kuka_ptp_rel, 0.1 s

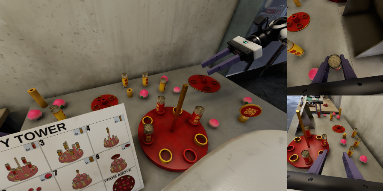R joints 71 97 -65 67 -36 93 -85, 389 -534 238, 41 70 -59, 87 -50 0, 52. L joints 78 48 -83 73 -63 78 -81, 521 206 62, -10 -56 -82, -98 19 0, 35. Torso joints 319. Base. Head -32 42. Camera 141 -44 495, 63 -39 -67, -53 -85 0

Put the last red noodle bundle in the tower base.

R: PTP_REL {A1 0.03, A2 0.06, A3 0.02, A4 0.05, A5 0.01, A6 0.03, A7 0.03}
L: PTP_REL {A1 0.40, A2 0.23, A3 0.55, A4 0.43, A5 -0.06, A6 0.69, A7 0.62}
L: GRIP(0.0)
